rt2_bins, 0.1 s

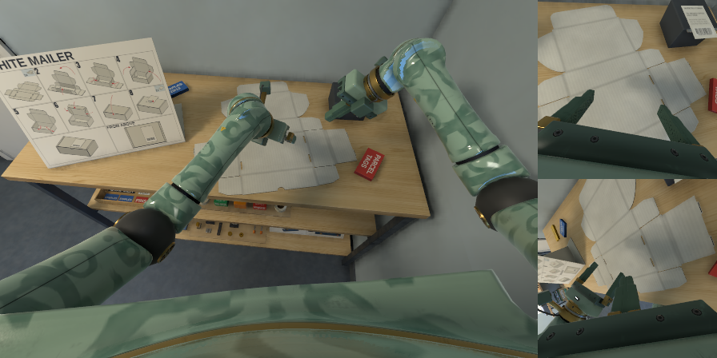R 542 -200 1003, 24 51 -82, -15 -82 -55, 0. L 570 -59 921, 50 -31 -81, -52 -85 0, 110. Base. Camera 109 -6 1437, 51 -4 -86, -8 -100 0

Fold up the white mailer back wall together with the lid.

0 128 128 122 128 128 128 255 128 128 122 128 128 128 0 128 128 128
